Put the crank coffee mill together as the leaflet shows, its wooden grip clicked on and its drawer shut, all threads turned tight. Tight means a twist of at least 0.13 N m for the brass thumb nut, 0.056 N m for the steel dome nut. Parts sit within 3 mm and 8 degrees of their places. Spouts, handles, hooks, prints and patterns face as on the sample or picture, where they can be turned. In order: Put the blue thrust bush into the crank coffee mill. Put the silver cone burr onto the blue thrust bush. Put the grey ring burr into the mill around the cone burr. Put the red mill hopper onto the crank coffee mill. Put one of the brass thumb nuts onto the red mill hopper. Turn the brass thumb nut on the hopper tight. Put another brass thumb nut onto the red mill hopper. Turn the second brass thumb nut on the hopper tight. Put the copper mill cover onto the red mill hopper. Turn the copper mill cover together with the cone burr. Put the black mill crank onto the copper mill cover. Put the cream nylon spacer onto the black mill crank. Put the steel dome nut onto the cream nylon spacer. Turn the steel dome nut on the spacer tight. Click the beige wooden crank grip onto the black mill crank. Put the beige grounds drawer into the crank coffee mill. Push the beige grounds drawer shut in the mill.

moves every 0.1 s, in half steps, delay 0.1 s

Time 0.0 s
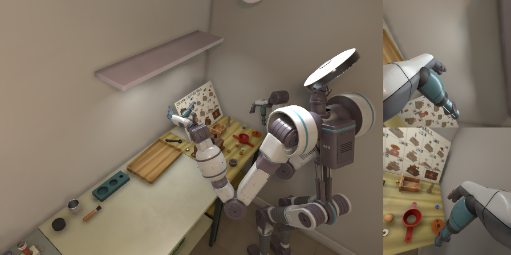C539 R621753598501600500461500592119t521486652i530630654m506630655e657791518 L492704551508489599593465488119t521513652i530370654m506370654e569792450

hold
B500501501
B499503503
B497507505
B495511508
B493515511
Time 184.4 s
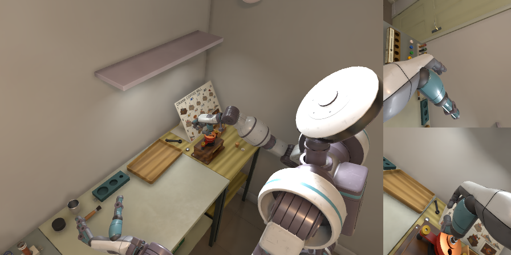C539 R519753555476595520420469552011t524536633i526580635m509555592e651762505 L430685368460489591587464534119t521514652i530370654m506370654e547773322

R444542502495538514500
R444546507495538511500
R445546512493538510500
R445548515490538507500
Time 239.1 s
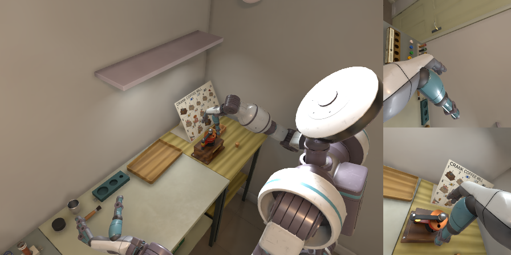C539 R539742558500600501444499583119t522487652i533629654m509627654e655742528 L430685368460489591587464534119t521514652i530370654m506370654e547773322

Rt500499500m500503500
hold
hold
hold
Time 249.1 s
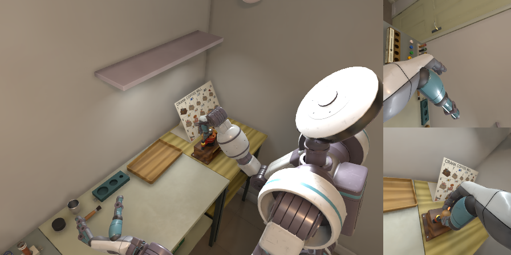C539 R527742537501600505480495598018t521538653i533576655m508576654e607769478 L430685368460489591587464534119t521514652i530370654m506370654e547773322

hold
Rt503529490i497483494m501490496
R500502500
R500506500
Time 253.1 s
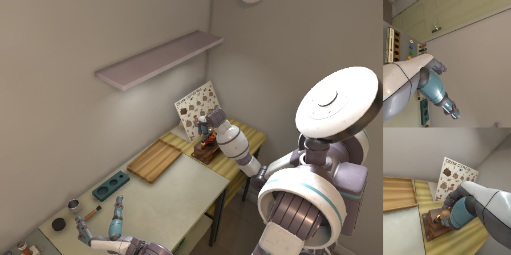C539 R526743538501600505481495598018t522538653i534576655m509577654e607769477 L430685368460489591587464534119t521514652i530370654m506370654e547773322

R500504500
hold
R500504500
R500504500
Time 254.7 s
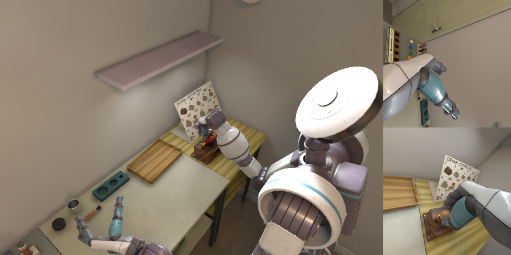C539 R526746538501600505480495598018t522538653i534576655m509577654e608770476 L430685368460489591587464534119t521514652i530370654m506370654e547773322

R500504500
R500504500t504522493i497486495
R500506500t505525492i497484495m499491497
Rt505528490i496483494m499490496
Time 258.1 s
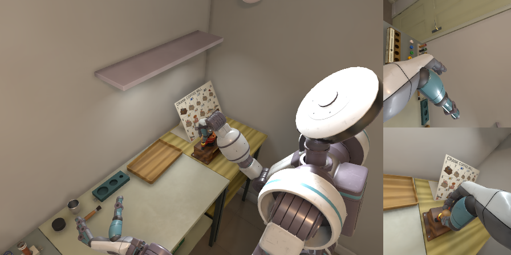C539 R526747537502600506480494598018t522538652i534576654m508575653e609771476 L430685368460489591587464534119t521514652i530370654m506370654e547773322

R500484503
R502488501
R500494500 L500502500
Rt503525492m500489495
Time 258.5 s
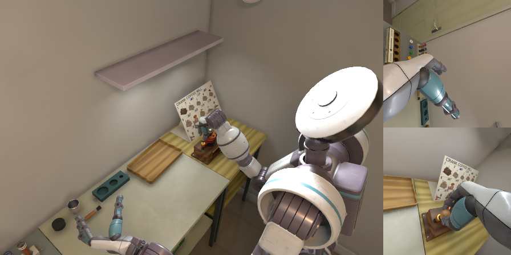C539 R527744538502600506481495598018t522538652i534577655m508576653e608770476 L430684368460489591587465534119t521514652i530370654m506370654e547773322

Rt503526491m500488495
Rt503528490i497484494
hold
R501500498t503526492i498485495
R505502496501498498500t502522494i498487496m501490496
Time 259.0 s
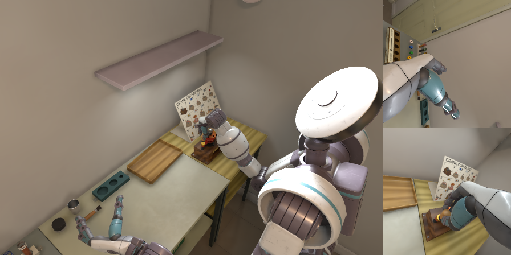C539 R527744538502600506481495598018t522539652i534577655m508576654e608770476 L430684368460489591587464534119t521514652i530370654m506370654e547773322

R512504494501494498500t502519495i498488496m501491496
R523504489500486500500t501515496i498490497m500493497
R534504487500478500500t501510497i498492497m500495497
R544502487500472500500t501511497i498492498e562514510
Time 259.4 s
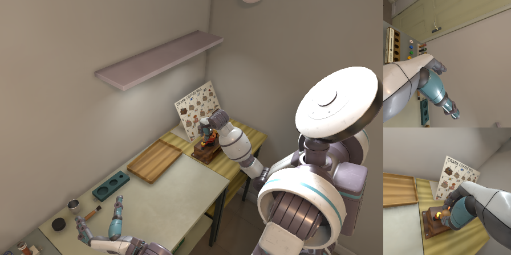C539 R530745536502600506472495596019t521538653i534577655m508577654e613772476 L430685368460489591587464534119t521514652i530370654m506370654e547773322

R550502491500470500500t502512497m500494497e580510529
R554502497500468500500t504514496i498492498m500493497e591504545
R555502502500468500500e587504537
R556502508498470499500e576502524
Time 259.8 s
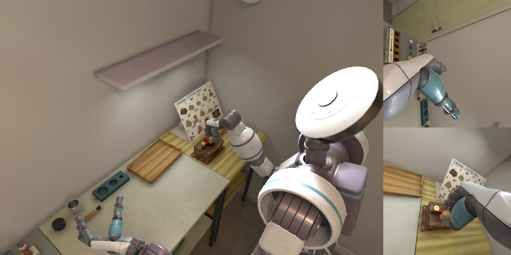C539 R540745534500600507451494587019t519537653i534576655m509577654e630773483 L430685368460489591587464534119t521514652i530370654m506370654e547773322

R554502514498470499500t506514496e569500517
R551502521500470500500e564498516
R549502525500468500500
R546502532498468499500t507514496
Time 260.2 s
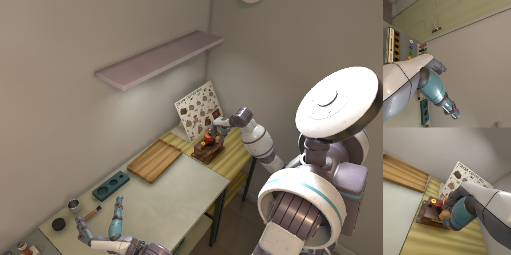C539 R551745537499600507432494573019t519537653i534576655m509576653e644773486 L430685368460489591587464534119t521514652i530370654m506370654e547773322

R542500537498470499500
R539502542500470500500
R534502546500470500500
R527502548499470502500
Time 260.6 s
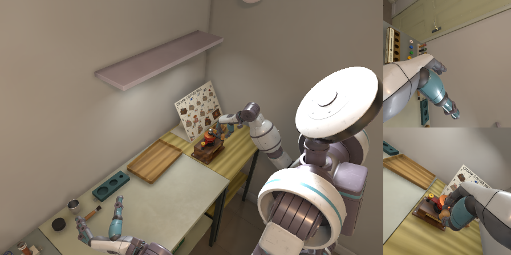C539 R558745545498600507417495556018t521537653i534577655m509574652e655770492 L430685368460489591587464534119t521514652i530370654m506370654e547773322

R522500552497470500500t506514497i498490497m500497499
R515502555498470499500
R508502557500470500500
R502502556500470500500
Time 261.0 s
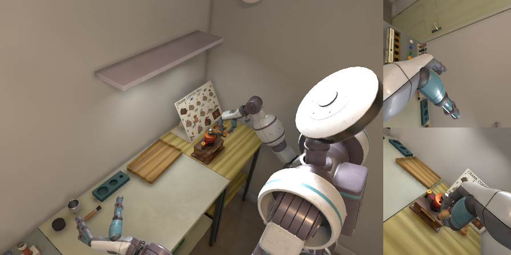C539 R562745555497600506407495536018t521536653i535577655m509573652e660766499 L430685368460489591587464534119t521514652i530370654m506370654e547773322

R497502557500470500500
R490502556500470500500
R483502554499470502500e483472542
R476502551499468502500t508515496e476472541
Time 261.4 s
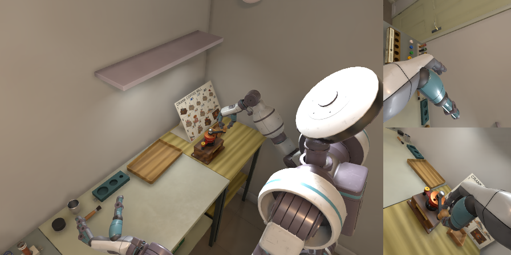C539 R561745566496600505401495515018t521536653i535577655m509572652e659759509 L431685368460489591587464534119t521514652i530370654m506370654e547773322

R470502545500468500500e473470542
R468502538500472500500e471472541
R468502531500476500500e471476534
R473504520500482500500
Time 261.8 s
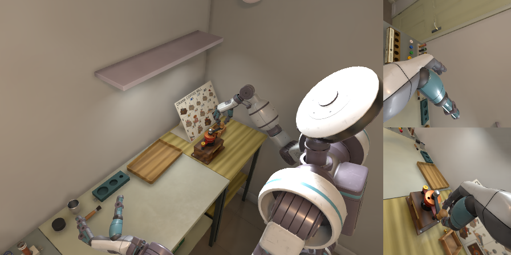C539 R555745574495600503400495494018t521536653i534576655m509572652e654753517 L431685368460489591587464534119t521514652i530370654m506370654e547773322

R480502511500490500500
R489504502500496500500
hold
hold
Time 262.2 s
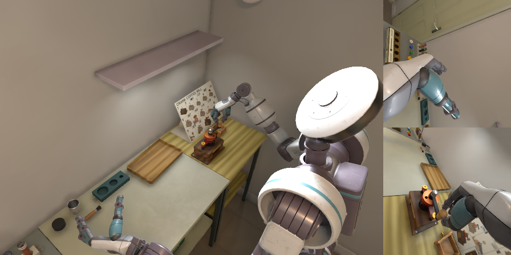C539 R554745576495600503401495489018t521536653i534576655m509572652e652752519 L431685368460489591587465534119t521514652i530370654m506370654e547773322

hold
R490504500
R486506502
R482506504
R483508503
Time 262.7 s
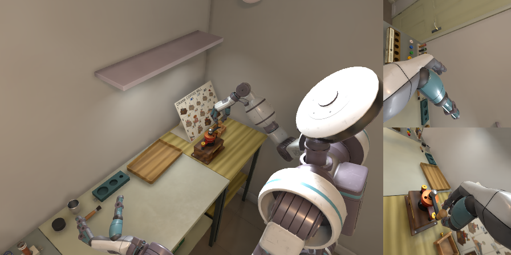C539 R553745577495600504401495489018t521536653i534576655m509572652e651751520 L431684368460489591587465534119t521514652i530370654m506370654e547773322

R487508501
hold
hold
hold
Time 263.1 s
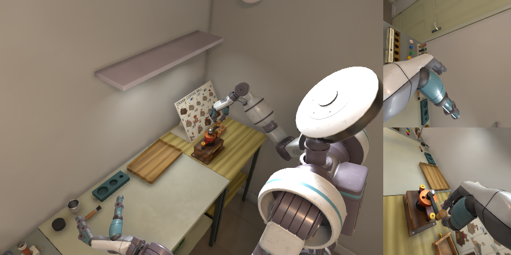C539 R551745578495600504401495489017t520536653i534575655m509572652e650751520 L431685368460489591587465534119t521514652i530370654m506370654e547773322

R498500499500500500500
hold
hold
hold
R500500500500500500500
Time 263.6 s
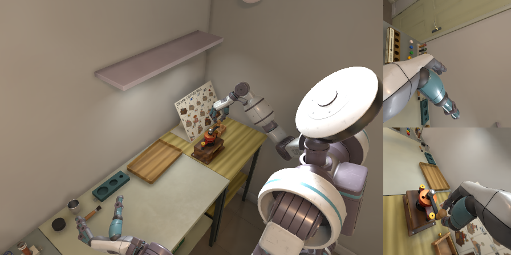C539 R551745579495600504401495488017t522536653i534576655m509572652e650751521 L430685368460489591587464534119t521514652i530370654m506370654e547773322

hold
R498500499
hold
hold
R500500500500500500500
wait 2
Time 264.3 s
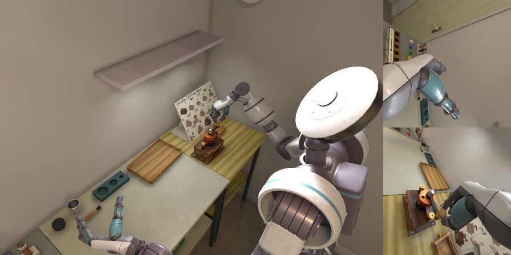C539 R552745579494600504401495488017t523537653i534577655m509572652e651750521 L430685368460489591587464534119t521514652i530370654m506370654e547773322

hold
Rt504513497i498492497
Rt502506499i499496499
Rt500499500i501500500
Ri501500500m500501500
Rt500499500i500501500
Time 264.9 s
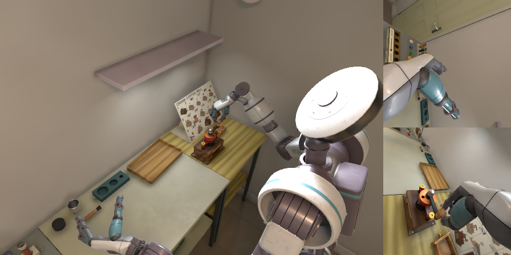C539 R552745579495600504401495488019t523535653i535577655m509572652e650750521 L430685368460489591587464534119t521514652i530370654m506370654e547773322

Rm500502500
Rt501499500i499503500m500503500
Rt500495500i500506500m500507501
Rt500490500i500510500m500512502
Rt499490499m500512502
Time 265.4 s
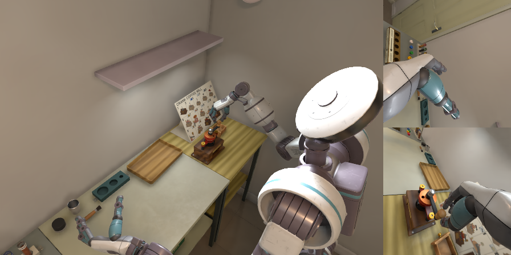C539 R552745579495600504401495488027t523532653i534582655m509577652e650750521 L430685368460489591587464534119t521514652i530370654m506370654e547773322

Rt499495500
Rt499501500m500504501
hold
R498498496
R494496491498502499500
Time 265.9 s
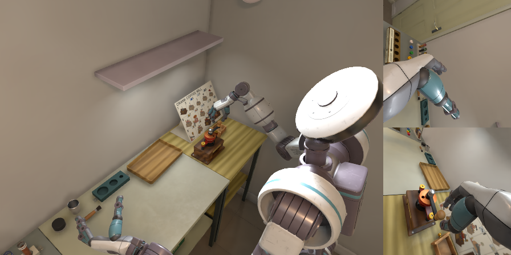C539 R552745579495600504401495488041t522527653i534588655m509588654e650750521 L430685368460489591587464534119t521514652i530370654m506370654e547773322

R493492493
R495486497
R498486499
R500494500499500502500
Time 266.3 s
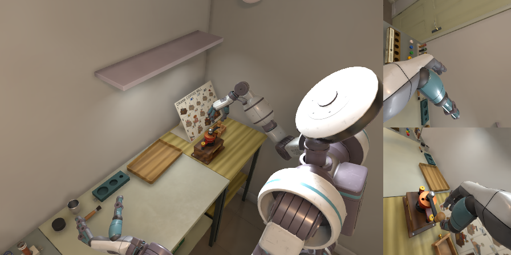C539 R550743577495600504401496489041t522527653i534588655m509588654e649750522 L430685368460489591587464534119t521514652i530370654m506370654e547773322

hold
hold
hold
Rt499498500i499503500m500499499
Rt499488502i497515502m499485490
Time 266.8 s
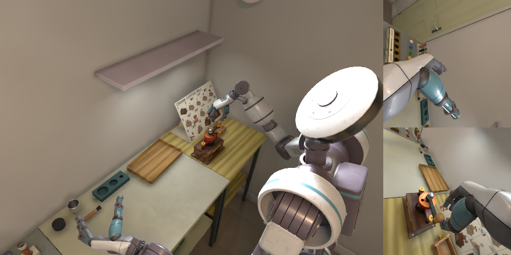C539 R550742577494600503401495489041t522527653i534589655m509588654e649750521 L430685368460489591587464534119t521514652i530370654m506370654e547773322

Rt499474502i493525502m498470468
Rt500468500i493534498m499471452
Rt501471496i491524496m500484454
Ri494516496m501496471
